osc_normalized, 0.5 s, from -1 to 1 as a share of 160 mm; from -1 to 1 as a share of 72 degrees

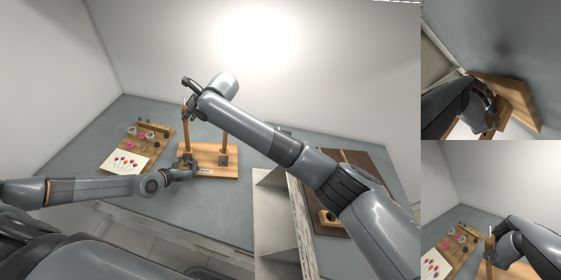R 567 256 258, -27 53 -80, 96 23 -17, 11, tips 17 34 123, 25 61 126, 6 62 124, -13 54 121. L 500 244 66, 97 17 -19, -6 88 48, 29, tips 16 -24 124, 26 -70 124, 6 -69 124, -13 -40 67. Base. Head 17 49. Camera 123 23 685, 63 20 -75, 30 -95 0

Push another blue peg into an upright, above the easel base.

[-0.002, 0.001, 0.013, 0.000, 0.000, 0.000, 1.00, 0.000, 0.000, 0.000, 0.000, 0.000, 0.000, 0.000, 0.000, 0.000, 0.000, 0.000, 0.000, -0.079, -0.016, 0.014, 0.003, -0.008, 0.007, 0.42, 0.006, -0.008, 0.001, 0.000, 0.000, 0.000, 0.000, 0.000, 0.000, 0.000, 0.000, 0.000, 0.000, 0.000, 0.000, 0.000, 0.000]
